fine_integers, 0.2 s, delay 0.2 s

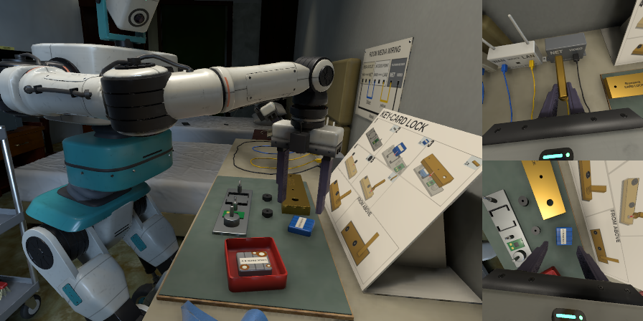R 548 -49 88, 1 7 -100, 98 -21 -1, 74. L 435 401 104, 55 15 -82, 26 -97 0, 21. Base. Camera 609 -606 344, -32 90 -30, 94 35 4
54838,-4949,8762,-24088,-19415,-770,7404,43477,40140,10383,-29028,-3831,-9055,2138,0,0,0

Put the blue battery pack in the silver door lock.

55611,-2755,7643,-22941,-21466,76,7404,43463,40131,10429,-29032,-3825,-9088,1150,-9,1,0
